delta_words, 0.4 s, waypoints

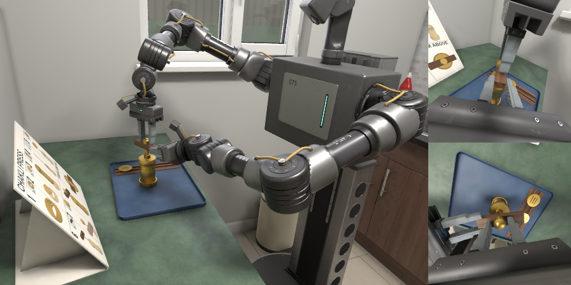R -208 398 970, 0 100 0, -83 0 56, 35. L -170 420 938, -75 29 59, 62 0 78, 23. Camera 577, 2 38 92, 100 -5 0

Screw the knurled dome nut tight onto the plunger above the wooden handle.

R right 0 ccw 34 close 17 L left 1 down 1 tipaway 0 close 10
